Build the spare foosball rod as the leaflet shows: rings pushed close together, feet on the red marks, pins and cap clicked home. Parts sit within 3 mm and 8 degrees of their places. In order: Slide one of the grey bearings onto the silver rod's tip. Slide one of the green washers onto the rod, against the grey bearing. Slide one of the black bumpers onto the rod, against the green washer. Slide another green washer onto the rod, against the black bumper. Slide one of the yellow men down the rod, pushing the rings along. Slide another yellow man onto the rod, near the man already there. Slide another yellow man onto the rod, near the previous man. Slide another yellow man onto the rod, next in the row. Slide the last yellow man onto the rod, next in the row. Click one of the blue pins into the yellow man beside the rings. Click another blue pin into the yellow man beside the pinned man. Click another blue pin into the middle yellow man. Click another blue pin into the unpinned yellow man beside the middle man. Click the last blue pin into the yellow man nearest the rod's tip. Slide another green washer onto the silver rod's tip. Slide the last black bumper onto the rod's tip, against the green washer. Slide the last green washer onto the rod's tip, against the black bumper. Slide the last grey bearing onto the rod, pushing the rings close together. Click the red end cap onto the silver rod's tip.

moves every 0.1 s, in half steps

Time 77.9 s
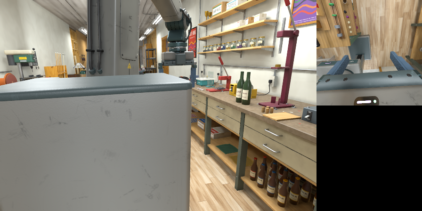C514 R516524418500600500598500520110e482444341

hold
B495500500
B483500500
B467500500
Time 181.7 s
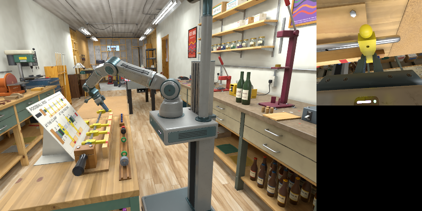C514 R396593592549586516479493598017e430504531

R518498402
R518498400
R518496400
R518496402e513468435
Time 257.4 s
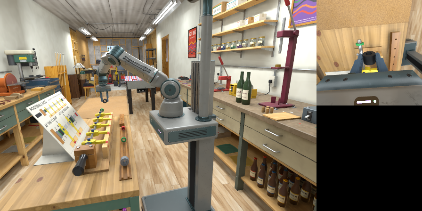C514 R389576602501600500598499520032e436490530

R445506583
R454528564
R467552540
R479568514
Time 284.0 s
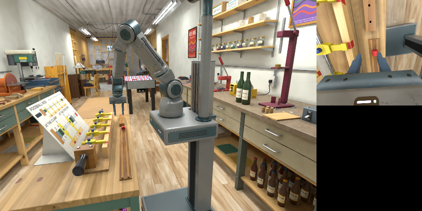C514 R432588539499600500598501519041e463462494

R535556466
R517548485
R507528495
hold
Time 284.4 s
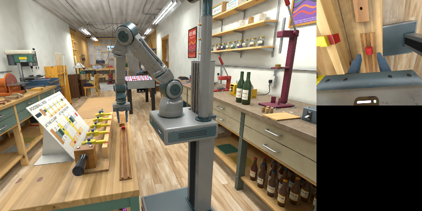C514 R437598535500600500598500519041e459464496

R500500500
hold
R498502500
R498516500
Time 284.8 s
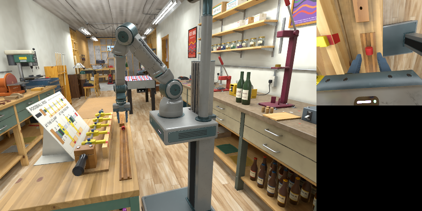C514 R437598535500600500598500520041e459464496

R500530500
R500538502
R500538502e468524516
R500534500
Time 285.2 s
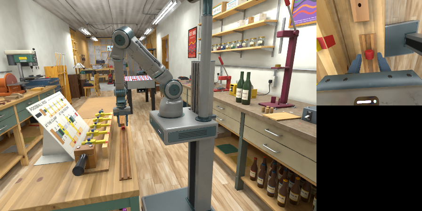C514 R437606535500600500598500520041e453469499

R500528500
R500516500
hold
hold
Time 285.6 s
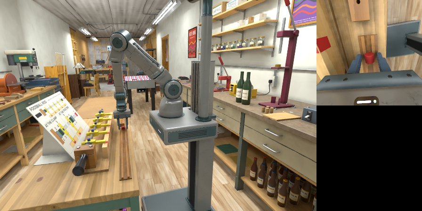C514 R436610535500600500598500520041e450471502

R500498500500500500460
hold
R500500500
hold
R500496500
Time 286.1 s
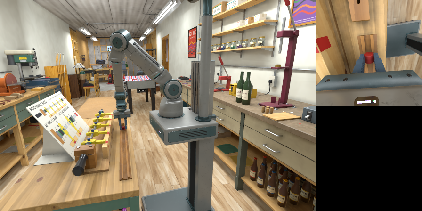C514 R436610535500600500598500520024e450471501

R500478500
R497458504
R488442520
R474438538
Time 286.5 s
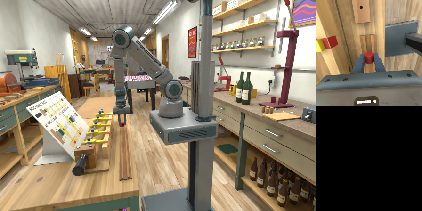C514 R435602536500600500598500520024e456467498

R460446557
R449456573
R445466583500500500500
R444472585
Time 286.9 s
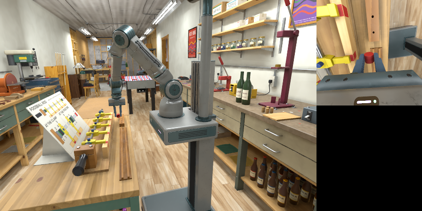C514 R425591551500600500598500520024e454468500

R445476583e463530531
R443478582e462534535
R441478582e463536542
R442478584
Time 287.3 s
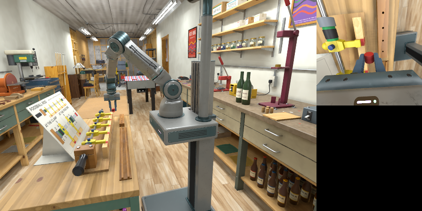C514 R413586569501600500598499520024e446475508

R442478584
R442478584
R442478584
R443478582498500502500
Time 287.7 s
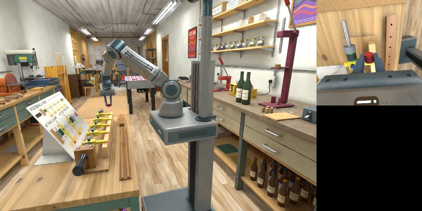C514 R400581588501600500598499519024e439483520

R443478582
R445480583e480558569
R443488580
R444502574
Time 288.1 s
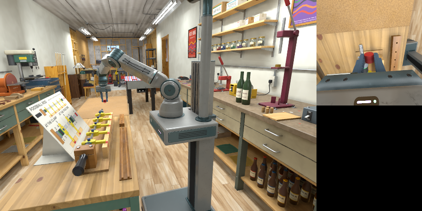C514 R389577603501600499598499519024e435496537

R454526554
R467548530
R478564508
R489570494500500500500
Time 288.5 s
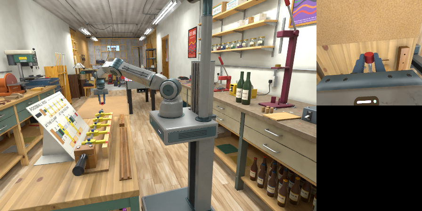C514 R380586614501600499598500519024e433509547

R496558487
R500540488
R504520493
hold
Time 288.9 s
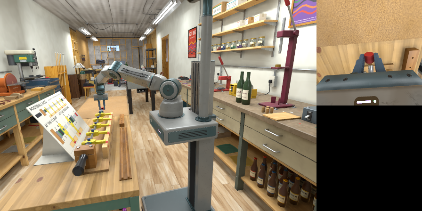C514 R379596611501600499598499519024e431513546

hold
R500498498
R501500494
R504500491
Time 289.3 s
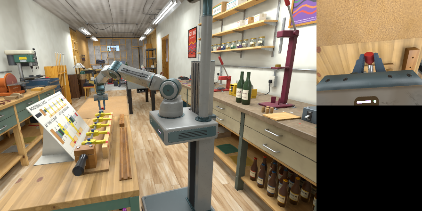C514 R380595611501600499598500519024e431512546

R502500488
R502498490
R502500490
R502498488
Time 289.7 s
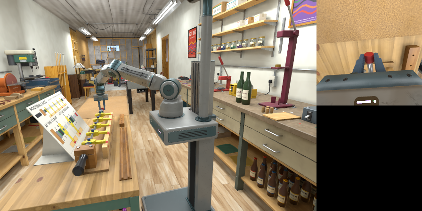C514 R380596609501600499598500519024e431510543

R502498488
R502500488
R502500488
R502500488
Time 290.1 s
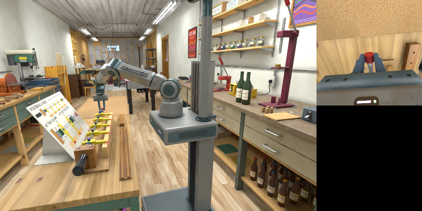C514 R381595606501600499598500519024e431509541

R502500488e495498487
R502500490
R502500488
R503500486
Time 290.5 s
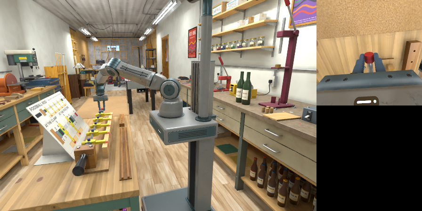C514 R381596604500600499598500519024e430508538

R504500482
hold
R500498498500500500500 B500500500
R500500498498500500500
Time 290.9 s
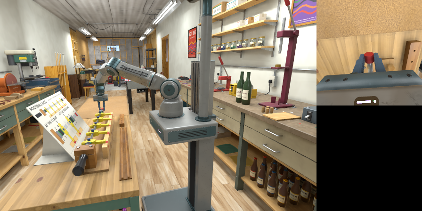C514 R381595604500600500598500519024e430507538

hold
hold
hold
hold
R501500496498500500500
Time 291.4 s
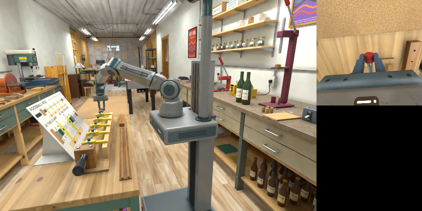C514 R381595604500600499598500519024e430507538

hold
hold
R500500498498500500513
hold
R500500498
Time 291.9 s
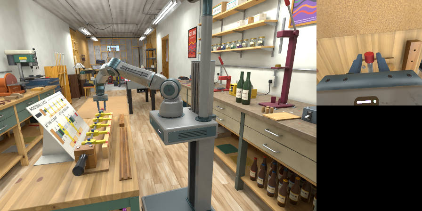C514 R381596604500600498598500519037e430508539

hold
R500496500
R500480500
R502462500
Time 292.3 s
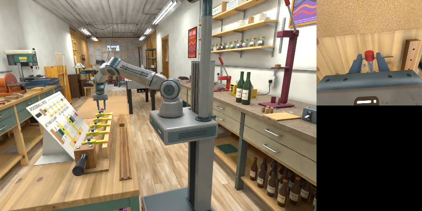C514 R381593604500600498598500519037e431507538

R506442501
R514428503
R529424506
R547428509500500500523
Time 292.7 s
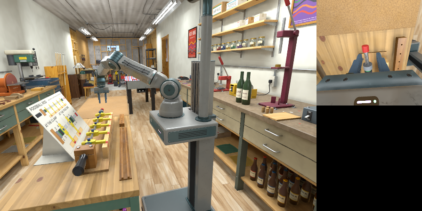C514 R385580604500600498598500519037e434498537

R557440511
R559456510e521458488
R547470507
R531480506
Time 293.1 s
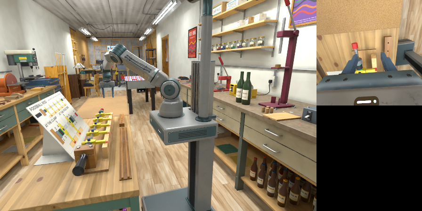C514 R397569607500600498598500519060e439488535

R518490504
hold
R500500500
hold
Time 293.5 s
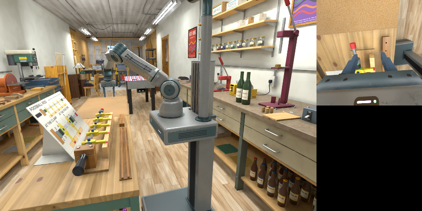C514 R398568607500600498598500519060e440486535

hold
hold
hold
hold
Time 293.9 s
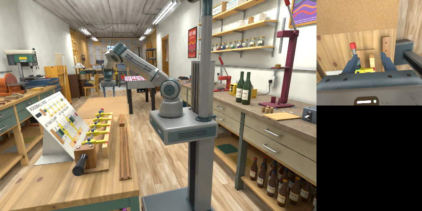C514 R399568607500600498598500519060e440486535

hold
hold
hold
hold
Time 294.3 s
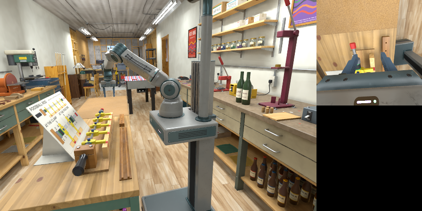C514 R399568607500600498598500519060e440486535

done
